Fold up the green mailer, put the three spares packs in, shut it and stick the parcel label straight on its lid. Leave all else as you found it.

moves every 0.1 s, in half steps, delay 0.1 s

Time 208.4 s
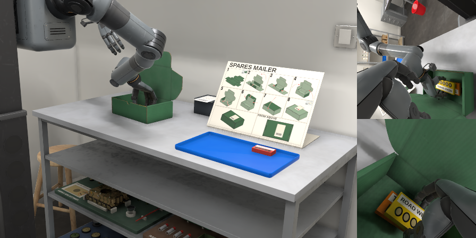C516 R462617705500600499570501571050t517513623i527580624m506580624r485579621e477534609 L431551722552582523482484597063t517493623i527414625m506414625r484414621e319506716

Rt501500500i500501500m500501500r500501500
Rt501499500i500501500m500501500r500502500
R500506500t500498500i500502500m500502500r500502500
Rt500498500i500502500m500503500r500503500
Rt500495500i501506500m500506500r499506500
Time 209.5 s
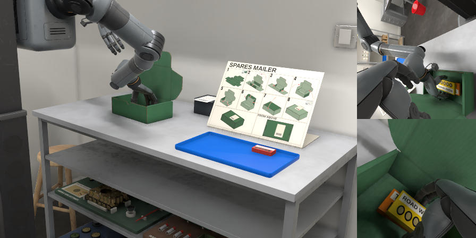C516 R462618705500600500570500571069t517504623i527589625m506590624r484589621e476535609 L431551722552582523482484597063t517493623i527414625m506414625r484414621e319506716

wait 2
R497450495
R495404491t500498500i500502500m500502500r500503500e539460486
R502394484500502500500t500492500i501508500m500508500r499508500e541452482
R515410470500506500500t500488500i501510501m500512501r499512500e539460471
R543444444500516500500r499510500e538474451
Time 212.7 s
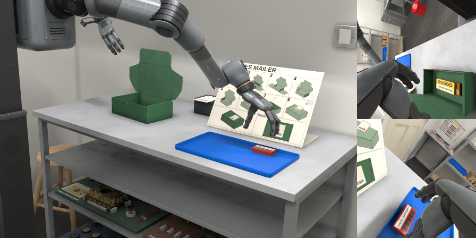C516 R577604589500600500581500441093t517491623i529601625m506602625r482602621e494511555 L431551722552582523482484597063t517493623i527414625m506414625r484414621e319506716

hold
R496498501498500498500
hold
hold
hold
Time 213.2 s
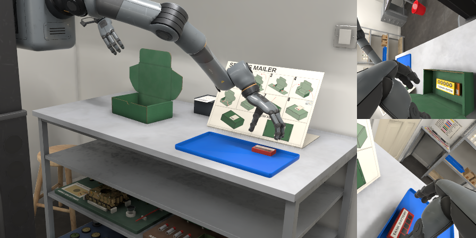C516 R579605587500600500579500439093t517491623i529601625m506602625r482602621e494513557 L431551722552582523482484597063t517493623i527414625m506414625r484414621e319506716

hold
R500526500500502500500
R502550500
R502556500500502500500
R502546500
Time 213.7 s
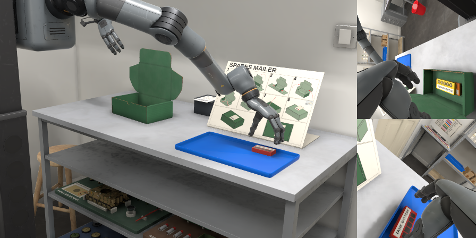C516 R579611587500600500578500438093t517491623i529601625m506602625r482602621e493517560 L431551721552582523482484597063t517493623i527414625m506414625r484414621e319506716

R500540500500502498500
R500530500
R500516500
R500506502500500500500
hold
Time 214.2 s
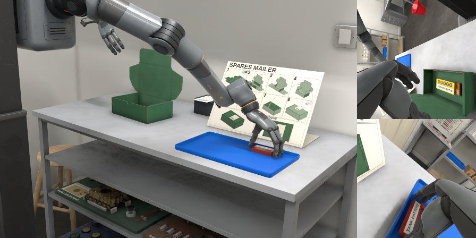C516 R579620587500600500578500437093t517491623i529601625m506602625r482602621e491524565 L431551722552582523482484597063t517493623i527414625m506414625r484414621e319506716

Rt500504500i500498500m500497500r500497500
Rt500509500i499493500m500492500r501491500
Rt500513500i499490499m500488500r501488500
Rt500512500i499493499m500488500r501488500
Rt500505500i499493499m500490500r500495500
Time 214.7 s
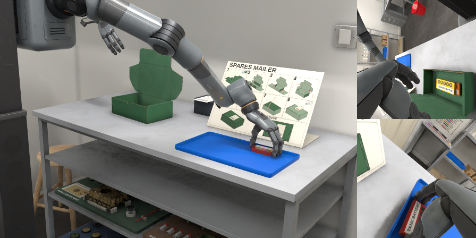C516 R579620587500600500578500437077t517500624i528594626m506595625r483594621e491524566 L431551722552582523482484597063t517493623i527414625m506414625r484414621e319506716

Rt500504500i500500501m500499500r500496500
Rt500510501i500497501m500499500
Rt500518500i500495500m500498499
Rt500519500i499492500m500495500
Rt501516499
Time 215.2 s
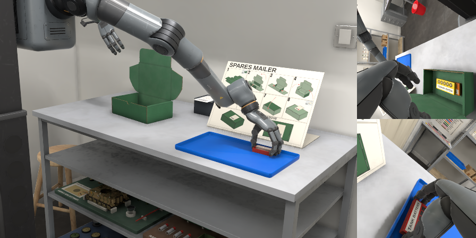C516 R579620587500600500578500437070t517505624i528592625m506592624r484587621e491524566 L431551722552582523482484597063t517493623i527414625m506414625r484414621e319506716

Ri499491501m500493500
hold
Rt502515500
R498492500
R498458500
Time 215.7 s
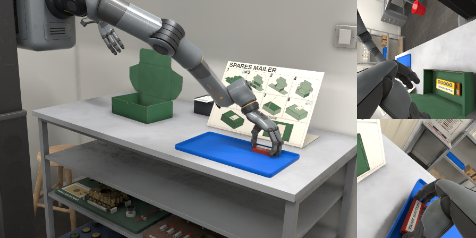C516 R579620587500600500578500437070t517506624i528592625m506592625r484587621e491524566 L431551722552582523482484597063t517493623i527414625m506414625r484414621e319506716

R496424501500498500500e515438456
R480416515500484500500
R458428536500468500500
R435446557500454502500
R420460573500442502500
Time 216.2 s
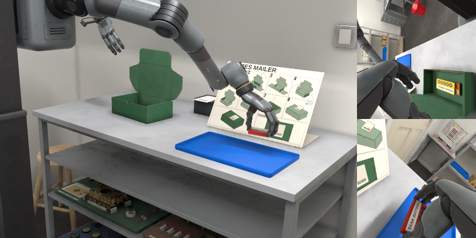C516 R573603593501600500587499450070t517505624i528592625m506592625r484587621e493510554 L431551721552582523482484597063t517493623i527414625m506414625r484414621e319506716

R413470580500436502500
R411476582500434502500
R410482584500434500500
R409490581502436500500e499480494
R408494583502436502500e499488496
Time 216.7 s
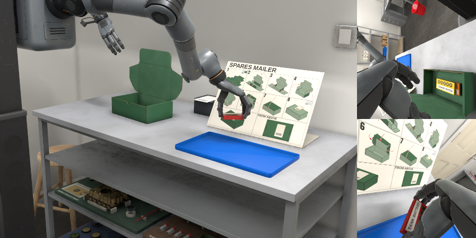C516 R550596615501600499600499507070t517505624i528592625m506592625r484587621e491501544 L431551722552582523482484597063t517493623i527414625m506414625r484414621e319506716

R410496584500434502500e502498502
R406498585500434502500
R408494585502434502500
R408496585500434502500
R408496583500434500500
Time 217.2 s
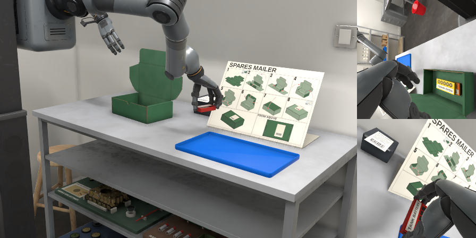C516 R525595637500600500578500563070t517505624i528592625m506592625r484587621e491500545 L431551722552582523482484597063t517493623i527414625m506414625r484414621e319506716

R408496583502436500500e513508534
R408496583502436502500
R410496584500436502500
R412498584500436500500
R414500586500436500500
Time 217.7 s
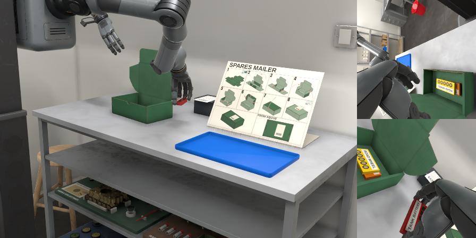C516 R501594660500600500528500596070t517505624i528592625m506592625r484587621e495503556 L431551722552582523482484597063t517493623i527414625m506414625r484414621e319506716

R414502586500436500500e517482604
R414504586500436500500
R416504584500438500500
R431504570500448500500
R449502555500460500500
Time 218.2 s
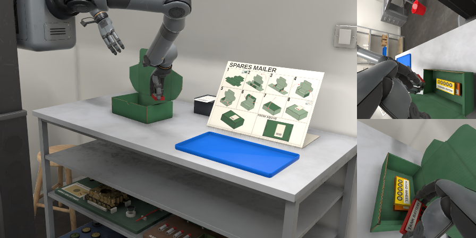C516 R478596684500600500470500595070t517505624i528592625m506592625r484587621e498497585 L431551722552582523482484597063t517493623i527414625m506414625r484414621e319506716

R459500546498466500500e478482580
R449500553498462500500e483540546
R431504566500448502500
R434504565500448502500
R459500540500470500500
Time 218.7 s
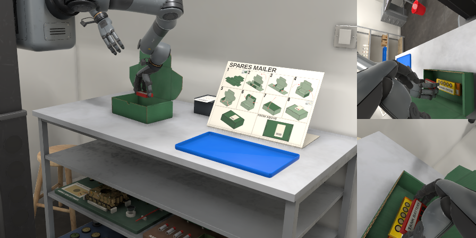C516 R463597700500600500435500576070t517505624i528592625m506592625r484587621e492500607 L431551721552582523482484597063t517493623i527414625m506414625r484414621e319506716

R486500512
R498498498502500500500
hold
hold
hold
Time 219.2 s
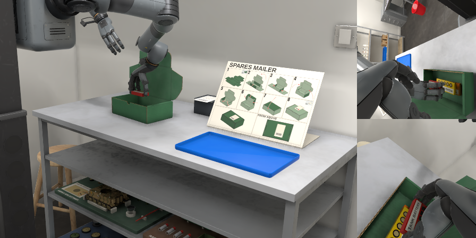C516 R460597703500600500429500570070t517505624i528592625m506592625r484587621e489505611 L431551721552582523482484597063t517493623i527414625m506414625r484414621e319506716

R505532509
R508562511
R507570507
R505558505e478538515
R502546500e482528511
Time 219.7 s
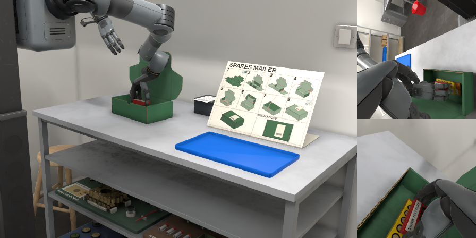C516 R461609705500600499429500570070t517505624i528592625m506592625r484587621e486514614 L431551722552582523482484597063t517493623i527414625m506414625r484414621e319506716

R500532498t502511500i499493500m500495500e489520506
R498516500t501504500i500498500m500498500
Rt499500500i500501500m500501500r500501500
Rt500499500i500502500m500502500r500502500
Rt500499500i500503500m500503500r500503500
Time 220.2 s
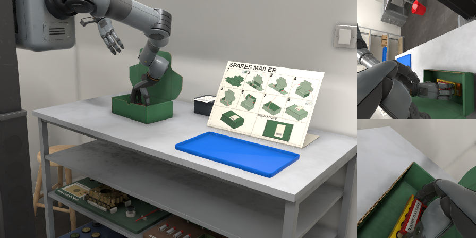C516 R461614705500600501429499571072t517503623i528592625m506592624r484587621e483518615 L431551721552582523482484597063t517493623i527414625m506414625r484414621e319506716

Rt500498500i500503500m500504501r500503500
Rt500493500i501507500m500508501r499507500
Rt500491500i500505500m500509501r499510500
Rt500491500i500505500m500510501r499508500
Rt500497500i500501500m500510501
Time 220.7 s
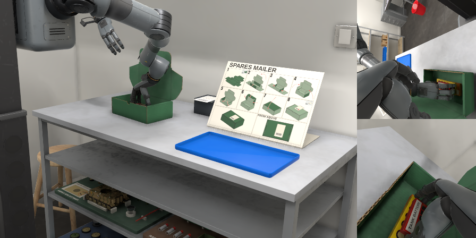C516 R462614705500600501429499571086t517495624i528600625m506596624r483597621e483518615 L431551721552582523482484597063t517493623i527414625m506414625r484414621e319506716

Rt500501500i500499500m500509501
Rm500505500
Rt500503501i500501500m500498500
Rt500508502i500498501m500493500
Rm500493500r500496500
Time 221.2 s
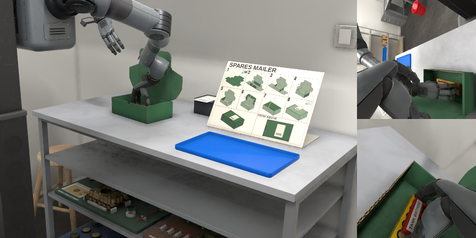C516 R461614705500600500429500571091t517493624i528600625m506602625r483599621e483518615 L431551722552582523482484597063t517493623i527414625m506414625r484414621e319506716

R501500496t500508501
R499470496t500507501i500498500m500496500
R495434493t500506501i500497500
R495412493t500505500i500497500m500497500r500499500e531432484
R493416491t500506500i500497500m500497500r500498500e525436484
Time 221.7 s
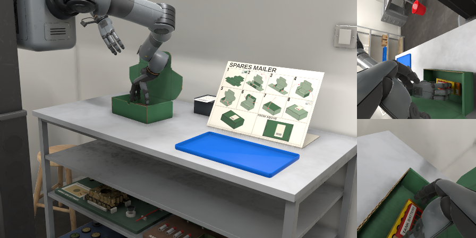C516 R461605704500600500429500570076t517503625i528596626m506596625r483595621e486513613 L431552722552582523482484597063t517493623i527414625m506414625r484414621e319506716

R495448493t500495498i500500499m500495500r500495500e514464488
Rt500499498i500496499m500491500r501490500e503490496
Rt500503499i499493499m500488500r501488500
Rt500509499i499491499m500488500r501488500
Rt500511500i499490500m500488500r501488500
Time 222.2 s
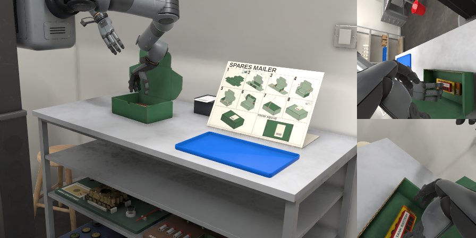C516 R460596703500600500429500571064t517506624i527589625m506585625r484584621e489504611 L431551722552582523482484597063t517493623i527414625m506414625r484414621e319506716

Rt500510500i499489500m500495500r500495500
Rt500509500i499489500m500495500r500496500
Rt500503500i500498500m500498500r500498500
Rt500498500i500499500m500499500r500499500
Rt500502500i500497500m500497500r500498500 Lt500498500i500501500m500501500r500501500
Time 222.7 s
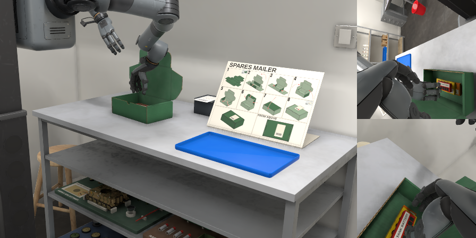C516 R460596703500600500429500571041t517518624i526577625m506575625r485575621e489504611 L431551722552582523482484597063t517493623i527414625m506414625r484414621e319506716

R511490494502516500500m500499500 L503504505494486499500t500492500i499506500m500507500r501507500
R525476484506538501500t500501500i500499500r500499500 L510508512484466496500t500487500i499511500m500512500r501512500
R532470478508546501500t500502500i500498500m500499500r500499500 L512510512481458495500t500488500i499511500m500512500r501512500
R523474479508540501500t500507499i500495499m500497499e518458462 L511508510484464496500t500495500i500502500m500501500r500505500e492502497
R517478482508536503500t500501500i500499500m500499500e521506444 L509508509486468496500t500502500i500501500m500501500
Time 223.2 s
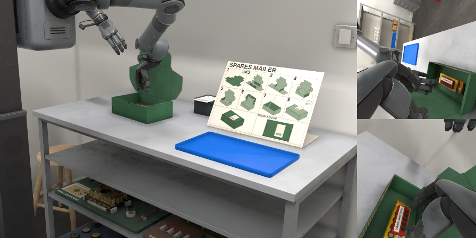C516 R465591700500600504449497586037t517519624i526574625m506573625r485573621e492495607 L433553724548584526460495591040t517481624i526424625m506425625r485425621e317507715

R515478482507538505500e522556418 L512508512484466496500t500498500i500503500m500502500r500501500
R525472480510546503500t500498500i500502500e517580401 L514512512481458495500t501491499i499508499m500506499
R534468477510554501500 L516512515481452493500t500499500i500502500m500502500
R536466475510556501500 L514510516481450493500t500495499i500504499m500502499
R534464477512556502500 L513512518479450495500t499502500i500498500m500499500
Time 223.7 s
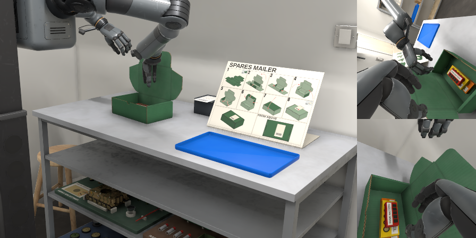C516 R471583695500599511488489599035t517521623i526573624m506572625r485573621e497506586 L436556728541586529429511569033t517478623i526428625m506427624r485427621e315507714

R534466479512554502500 L515512519479452495500i500499500
R536466477510556501500 L516512517479452493500
R536468475510556503500 L516512517479450493500
R534466475510554503500 L516512517479450493500
R534466475508556501500e494516487 L515512519479450493500
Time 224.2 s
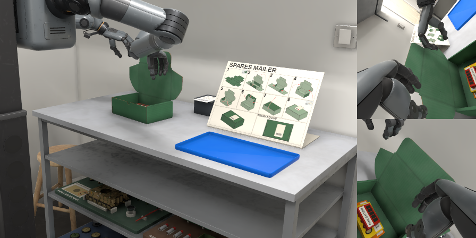C516 R479574689505598520537480591035t517521623i526573624m506573625r485573621e495517572 L440559733532591527407525527035t517478623i526427625m506427624r485427621e315514713

R537470481508552501500e496510497 L515512519481450493500
R544474490508546501500 L515512520481450495500
R562482505504534501500 L515512520479450495500
R581492524500518500500 L515512520479450495500
R572498529 L515514520481450495500
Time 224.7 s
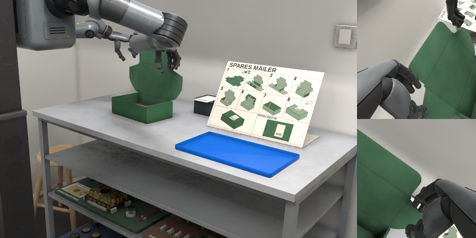C516 R492567687512597523569475568035t517521623i526573624m506573625r485573621e494519571 L444563737526594521408531477035t517478623i526427625m506427624r485427621e320532707

R536500516500500500500 L515514520481450495500
L515512519479450495500
L513510518479450495500
L510508514484462496500
L505504507494480499500
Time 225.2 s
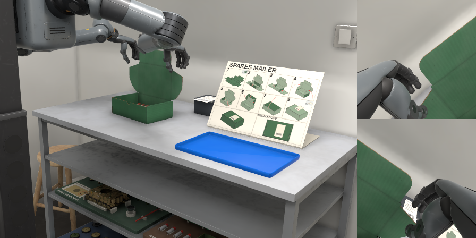C516 R499566690513597523569475568035t517521623i526573624m506573625r485573621e494519573 L448566742523596513430526434035t517478623i526427625m506427624r485427621e333545700

hold
hold
hold
hold
R505522505t500502500i500498500m500497500r500497500 L500524502t500498500i500502500m500502500r500503500
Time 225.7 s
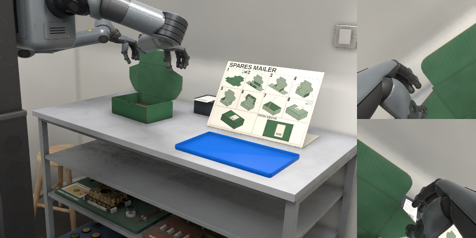C516 R499566690513597523569475568035t517521623i526573624m506573625r485573621e494519573 L448566742522597513433525430035t517478623i526427625m506427624r485427621e335547698

R510546512500498500500t500507500i499493500m500492500r501492500e494516511 L501550506498498500500t500493500i499507500m500507500r501507500
R512552514t500508500i499492500e494516513 L503558507498496500500t500495500i499506500m500506500r500505500
R512544514t501508498i500496499m500498499r500496500 L503550507t501492499i500504499m500502500r500505500
R507540509t500499500i500499500m500498500r500498500 L504540503t500501500i500501500m500501500r500502500
R503532505t500502500i500496500m500496500r500497500 L506532503t500498500i500504500m500505500r500505500
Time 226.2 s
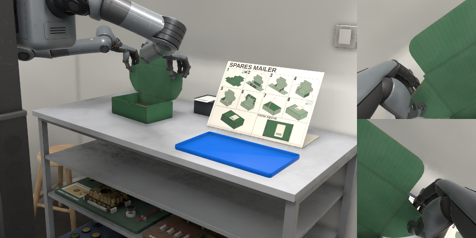C516 R502577693512597523568475569020t517530623i525566624m506566624r486565621e493523576 L448578744522597513434524428022t517472623i525434624m506432624r486433621e336550696

R502518502t500500502i500498501m500496501 L504518501t500499501i500503501m500505500
Rt500502501i500496500m500497500 Li500504500m500505500
Rt500501500i500499500r500499500 Lt500497500
Rt501513496i499492498m500495498r501493500 Lt500493498i500505498m500502499r500505500
Rt500503500i500498500m500497500r500498500 Lt501483494i499511497m500505498r501506500
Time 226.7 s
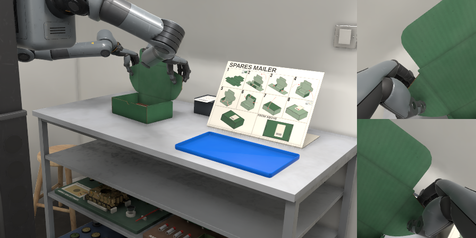C516 R502581693512597523568475569015t517530624i525563624m506562625r486562621e492525577 L449582744522597513434525429016t517470623i525438625m506438624r486438621e337551694

Rt500503500i500496500m500495500r500495500 Lt500497500i500503500m500504500r500504500
Rt499494502i500498501m500497501r500495500 Lr500505500
Ri500497500m500495500 Lt500509503i500494502m500502502r500505500
Rt500496500i500496500m500495500r501494500 Lm500504501
Ri500495500m500495500 Lm500505500r500504500
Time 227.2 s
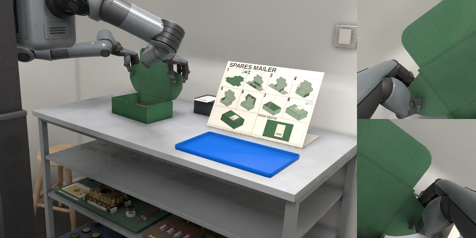C516 R502581693512597523568475568008t517531624i524557624m506555625r487554621e492525577 L449582744522597513435525429009t517467623i525440625m506442625r487446621e337551694

Li500499500m500506499
Rt500505499i500498499m500499499 Lt501485496i499509497m500503498r500501500
Rt501518495i499493496m500496497 Lt503472490i499516494m500505496
Rt503529489i499487493m500493496 Lt504466484i498520492m500507495
Rt504532485i499484492m500491495r500496499 Lt503473487i499513494m500509495r500506497
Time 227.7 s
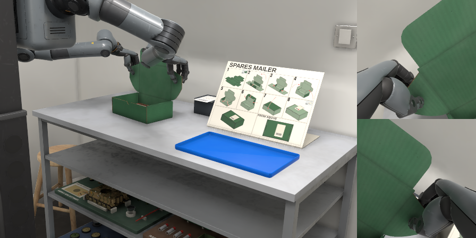C516 R502581693512597523568475568000t517536622i524551623m506551624r487552621e492525577 L449582744522597513434524429000t517461622i524445623m506447624r487447621e337551694

Rt504529486r501493497 Li499514494m500510495r501508496
Rt504528487m500490495
Rr501493497 Lr500506497
Ri499483492
hold
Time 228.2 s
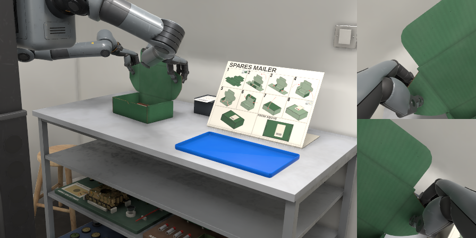C516 R502581693512597523568475569000t517537622i524552623m506550624r487550621e492525577 L449582744522597513434524429000t517460622i524445623m506447623r487449620e337551694

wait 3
R500498498
hold
hold
R498500498499514506500 L498498500494484499500
R499500496500528514500 L496500499488470500500
R497500495500534516500 L496500497484466500500
R497500495500536516500 L496500497484466500500
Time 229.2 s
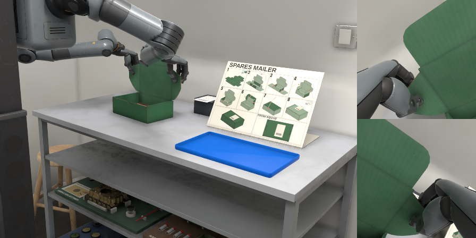C516 R502581693509597522576479562000t517537622i524551623m506550624r487549621e491526578 L449582744521597511443521421000t517460622i524446623m506447623r487449621e339552693

R497500495501534518500e495508519 L494500497482468499500
R495500495501534520500 L492500497480468499500
R495500493501534520500 L493500495478466499500
R495500493503532521500t505530486i499486493 L495500495478466497500t504473487r500505498
R495500493503532521500 L495500495480468497500
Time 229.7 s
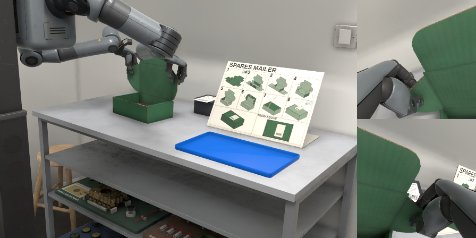C516 R500581692499598520594494534000t516536623i524549623m506550623r487550621e489530583 L448582742520598499469506405000t517462622i524448622m506448623r487448620e347555689

R495500495503532521500 L495500493479468495500
R493500495505532523500 L495500493477468494500
R491500495507532523500 L495500491477468494500
R488500496507532521500t505531485i499488494m500493497r500495498 L496500487479468493500e518504487
R486498498507532519500 L496500485481468491500t505471486i499509496m500507497r500504498e516504486
